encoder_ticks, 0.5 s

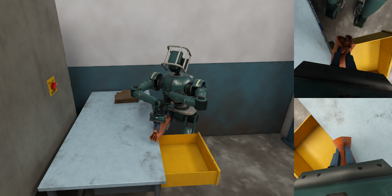R joints 90 3 -90 79 -109 82 68, 521 74 905, 33 6 -94, 16 -99 0, 15. L joints 94 23 -91 129 90 -89 -64, 290 35 905, 6 0 -100, -16 99 -1, 16. Torso joints 328. Base. Camera 1506 659 1686, -76 -51 -41, -55 83 -1
3067,2077,1025,2943,812,2984,2825,15,3115,2306,1010,3516,3069,1039,1314,16,328,0,0,2048

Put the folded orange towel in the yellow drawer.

3067,2076,1025,2943,812,2983,2822,9,3114,2307,1011,3516,3070,1040,1317,9,328,17,15,2190
